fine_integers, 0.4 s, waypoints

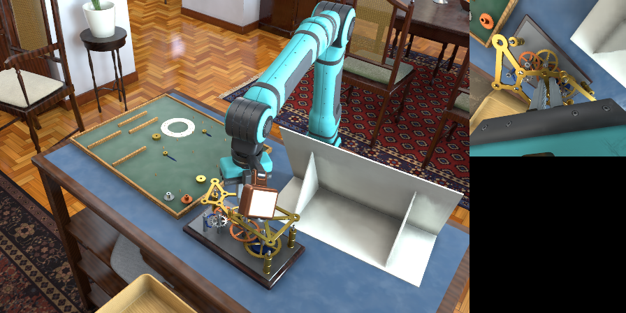R 789 81 128, 1 0 -100, -76 64 0, 9. Base. Camera 1415 454 820, -66 -43 -61, -56 83 3
78895,8070,12806,-13214,28427,24,872,0,0,0

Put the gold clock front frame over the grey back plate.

78943,8093,11684,-13199,28392,59,46,1,15,2
